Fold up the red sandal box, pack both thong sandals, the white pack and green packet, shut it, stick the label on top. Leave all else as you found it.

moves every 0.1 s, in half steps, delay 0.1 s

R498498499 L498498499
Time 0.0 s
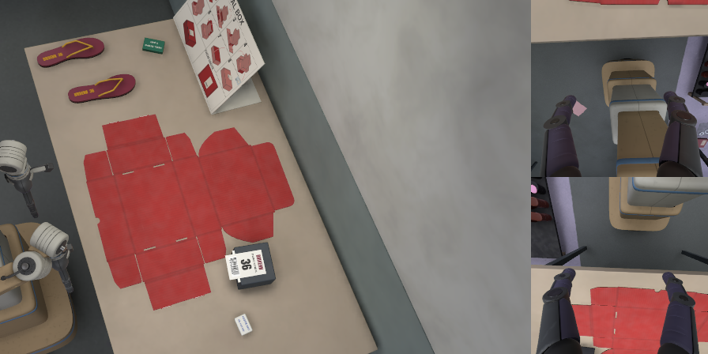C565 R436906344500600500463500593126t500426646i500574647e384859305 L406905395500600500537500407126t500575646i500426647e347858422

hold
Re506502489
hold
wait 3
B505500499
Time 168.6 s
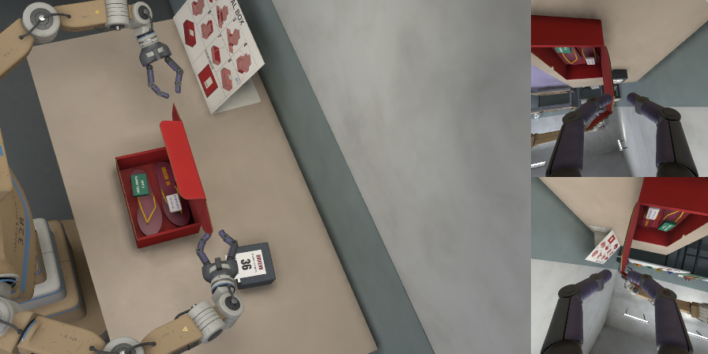C565 R539873359491547588403514482022t500480646i500519647e486831277 L501876471548555431585490551021t500519646i500481647e412830485

R504510501489506502500
hold
hold
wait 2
R494496498 L495498496
R492496499 L493496495
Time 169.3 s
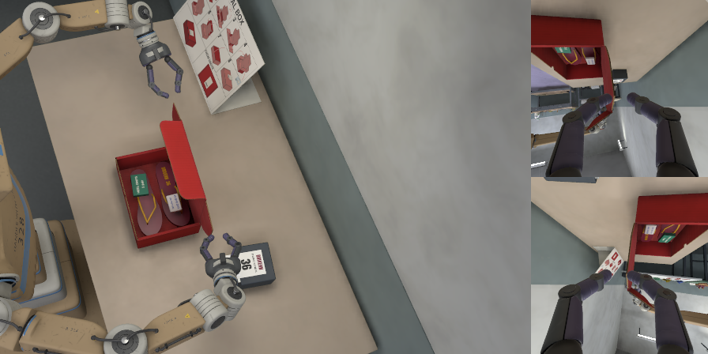C565 R541876359494555583401510486022t500480646i500519647e486829279 L501876471548555431585490551021t500519646i500481647e412830485

hold
hold
L496498499
hold
R490502509 L501502485
R480508531501500498500 L508510460501502498500
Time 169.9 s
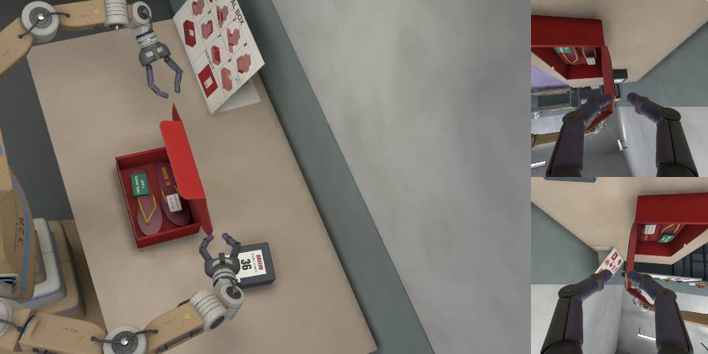C565 R540876359494555583401510486022t500480646i500519647e486829279 L501876471548555431585490551021t500519646i500481647e412829485

R474516550 L514516441501504498500
R470518555501500498500 L518516438
R476514544t500506500i500495500 L514514448501502498500t500495500i500505500
R486504521501500498500 L504504472
Rt500506500i500494500 L499498491t500495500i500505500
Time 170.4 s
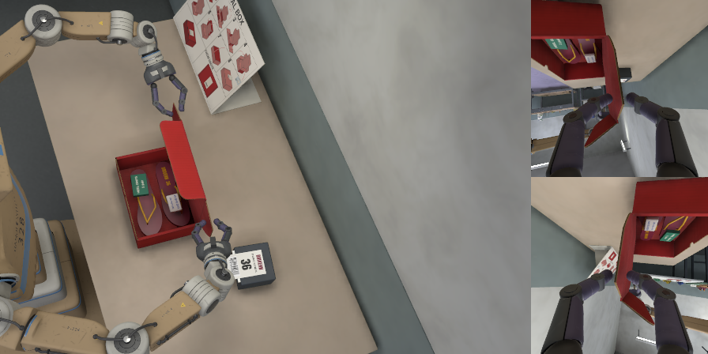C565 R535881371494555584402511486017t500484646i500517647e487832281 L505881457547554430587489549016t500517646i500483647e413831484

R496496499t500506500i500494500 Lt500495500i500505500
Rt500506500i500494500 Lt500495500i500505500
Rt500506500i500494500 Lt500495500i500505500
Rt500505500i500494500 Lt500495500i500505500
Rt500504498i500494497 Lt500495500i500506500
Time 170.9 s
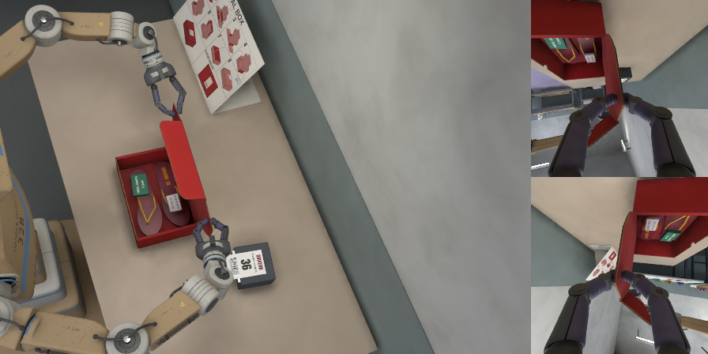C565 R535881371495554584402512486001t500492647i500509647e487832281 L505881457547554430586488549002t500509646i500490647e414832484

Rt500514492i500479488 Lt500494497i500510495
Rt500524485i500466477 Lt500487492i500521488
Rt500527483i500462473 Lt500480487i500530480
L496496499t500481489i500529482
Lt500481489
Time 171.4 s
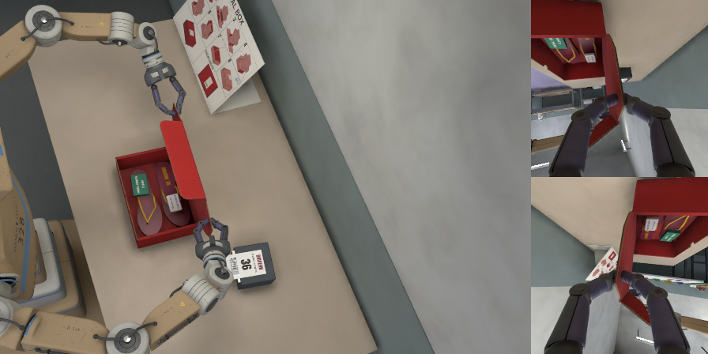C565 R534881372494554584402511486000t500494645i500507646e487832281 L505881457547554430586488549000t500507645i500493646e414832484

hold
R497496497
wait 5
R491496497501508504500e499494491 L489496496496492505500
R474496495500524517500e490498469 L475496487491476514500
R459496496499536527500 L466496477486464521500
R453496500498542529500 L464496470483458524500
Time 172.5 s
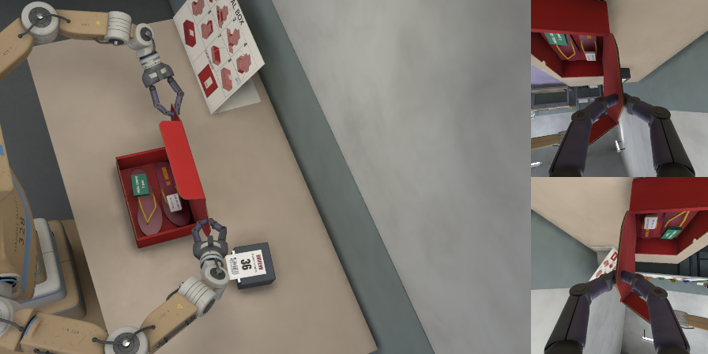C565 R533881371498554584400506494000t500494645i500507646e486831277 L504881456550555433582494556000t500507645i500493646e409831487

R454496509496546528500 L470496464485456524500
R458496517496546528500 L478496460487454525500
R462496523494544530500 L486496457486454527500
R466496524492544533500 L489496458485456531500
R472496526492544533500 L494496462485458531500
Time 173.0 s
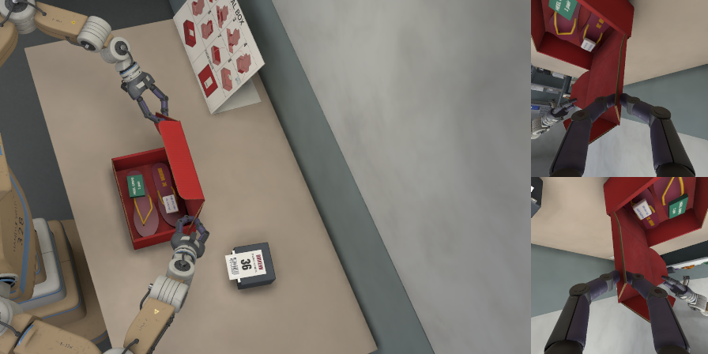C565 R523881372518560578409480536000t500495645i500507646e483832269 L497881450562560450550519584000t500506644i500493646e397832494

R476498525495544532500 L498498463483456530500
R478498526497544533500e510478550 L500498464482456527500e535480480
R480498527499544534500t500523486i500461471e510476556 L502498465482456526500
R484498522499538527500 L504498472484462522500t500483492i500530481
R489498513
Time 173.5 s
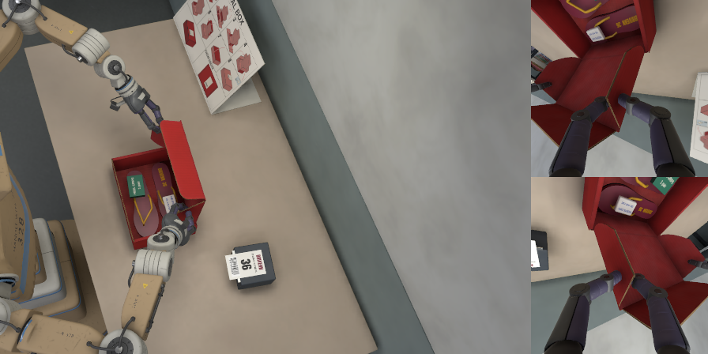C565 R518880378529570565441459570000t500496644i500509647e486826279 L496880442563570466505540591000t500505644i500492647e403828491

R494498506501504504500 L499500491497496503500
hold
hold
hold
R474510495505498493500t500522487 L479510486501502492500
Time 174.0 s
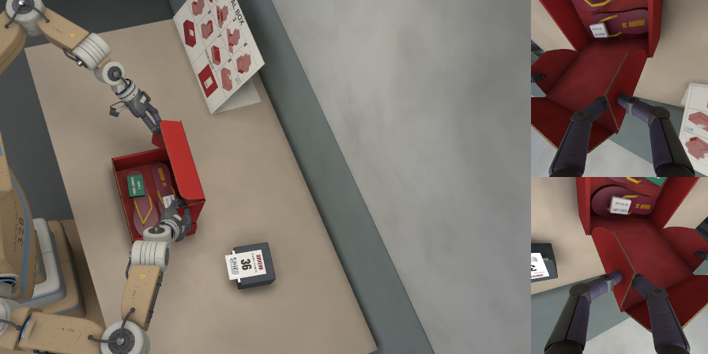C565 R518880380531572563450456575000t500496644i500509647e486825282 L497880441563571469495544590000t500505644i500491647e404827490

R455520488508498484500 L459520479504502482500
R446524485509498480500 L449526477505502479500t500485493i500532480
R448526486509498480500 L450528478505502479500
R452530487508496477500 L456530480506504477500
R450532486509496474500t500521488i500460470 L457534478507504473500
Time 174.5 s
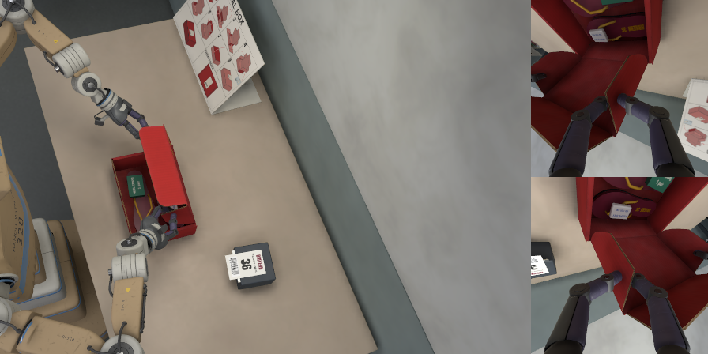C565 R507885376542560568442460571000t500496643i500509647e485831275 L486885437575560472502539592000t500504644i500491647e396833495

R453534490512496472500 L459536479508502471500
R454536492513496471500 L461538480509502469500
R462534495512498472500 L467536484508502471500
R470534496509498475500e456632476 L472534488507502475500
R477534494509498475500i500459468e446630491 L476534489509502475500t500486493i500533479
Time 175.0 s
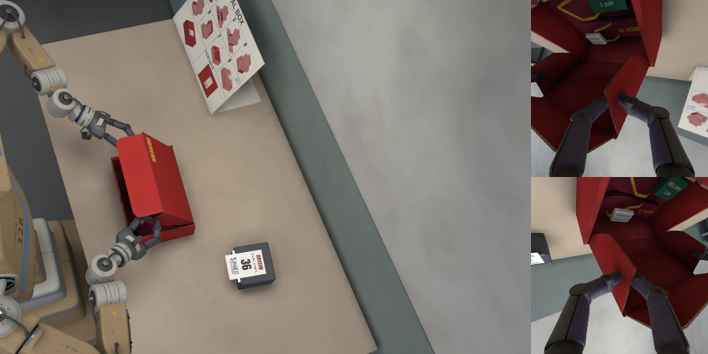C565 R497893373555541573432470567000t500496644i500509647e481855266 L477893433588541476512529595000t500504644i500491647e384851498

R477540494511498470500e435630504 L479540488511502470500
R475548491513500464500t500520489e428620511 L476548489511502464500t500488494i500529483
R484536492509502474500 L481538493509500474500t500495498i500513494
R492516497504502489500 Lt500501500i500499500
R497504501501500496500 Lt500503500i500497500
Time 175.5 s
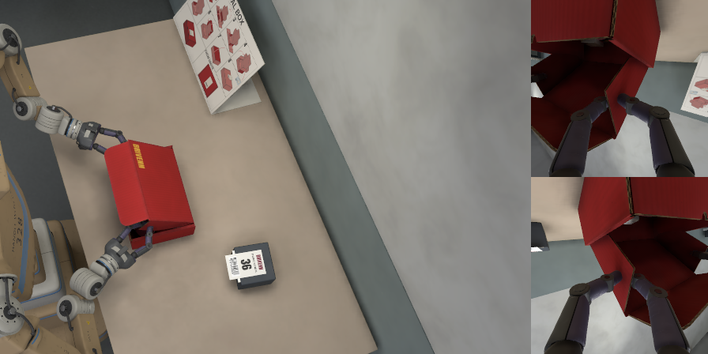C565 R492902371562521575427482566000t500497643i500509647e466884266 L472902432595521478518518597000t500505644i500490648e377870493

Lt500505500i500496499
Lt500508501i500495499
L499500497t500509501i500496499
R497502501 Lt500508502i500498500
Rt500519490i500458467 Lt500506502
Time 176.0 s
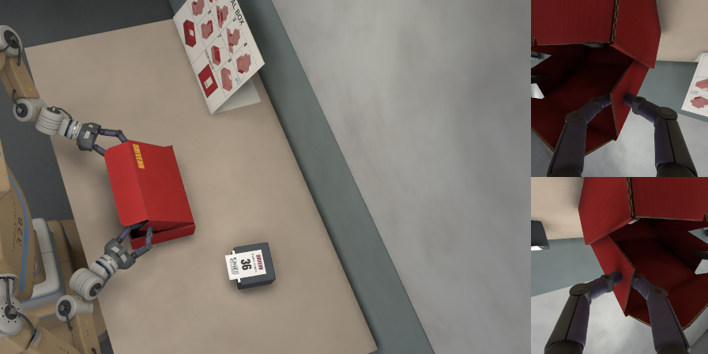C565 R493902371563520575427482566000t500497643i500509647e465885266 L472903432595521478519518597014t500515645i500484647e378871492

Li500501500
hold
Lt500498500
Lt500497499
Lt500497499
L496496499t500501499i500496500
L473494497498506499500t500503500i500495500
Rt500518491i500458466 L445490500496514501500t500503500i500496500
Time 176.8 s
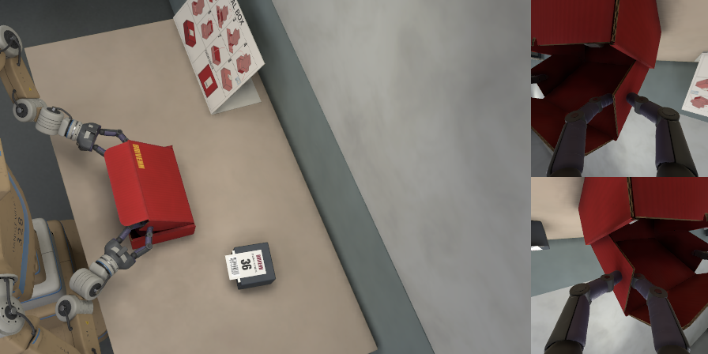C565 R493902371563520575427482566000t500497644i500509647e465885266 L471902431595521477519518597019t500519646i500483647e378871492

L434488519492524506500t500513500i500486500
L440488542487532512500t500516500i500483500
L454486558491538520500
L468482561498540525500
L484470545511540523500
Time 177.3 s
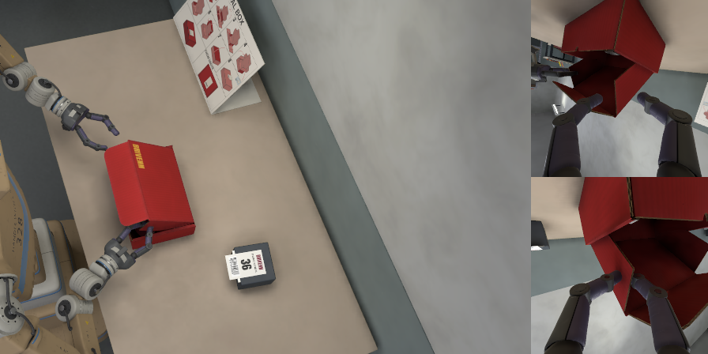C565 R493902371563520575427482566000t500496644i500509647e465885266 L457900440583528452541528587053t500535646i500466647e359852498

Ri500458465 L501458522526540518500
L514452503538540511500
L517448495542538508500
L517446493542538507500
L518446491544540507500e590464504
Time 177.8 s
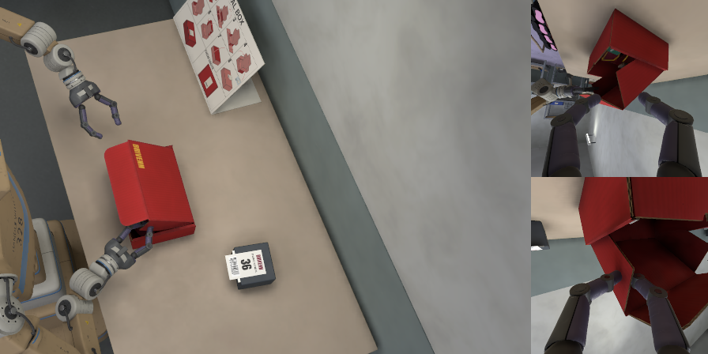C565 R493902371563520575427482566000t500496644i500509647e465885266 L457889443558553438567512573055t500536646i500464647e361843500

L519444490544540507500e601450498
L519446488542538507500e601442489
Rt500517492i500457464 L519452481540534506500
L523458472538532507500
L526468456532528505500
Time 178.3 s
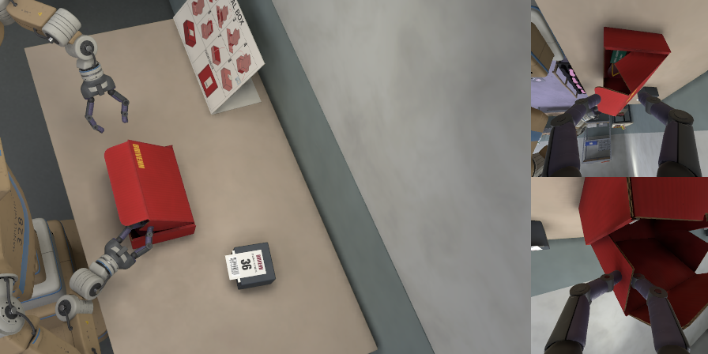C565 R493902371563520575427482566000t500496644i500509647e465885266 L462877441534578448588493546055t500536646i500464647e385831498

L526482444525520502500
L529494430520512503500
L532504416514506503500
L535512406508502501500
L536516405506500500500
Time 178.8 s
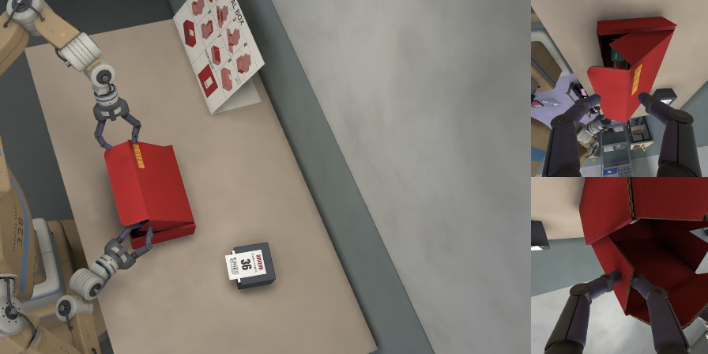C565 R493902371563520575427482566000t500496644i500509647e465885266 L470876422524588460594489532055t500536646i500464647e409820485

L534518404504500499500
Ri500457463 L535518402504498499500
L523510436e541494444
L507502475
hold
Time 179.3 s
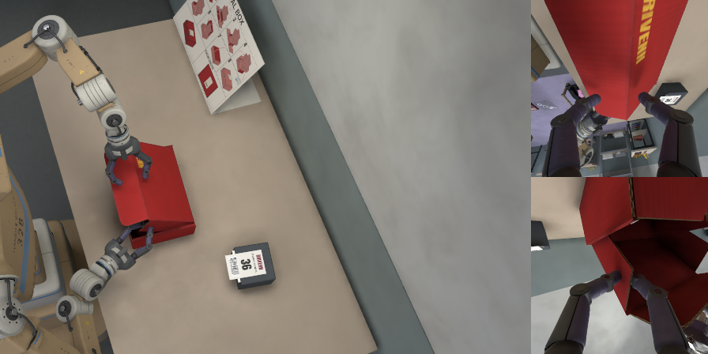C565 R493902371563520575427482566000t500496644i500509647e465885266 L479880401523590464594489532055t500536646i500464647e426818467

L496498505501500498500
hold
Rt500514493i500461469
Rt500506498i500481490 L501506503495500509500
R492502504t500499500i500501500 L503518503491502518500
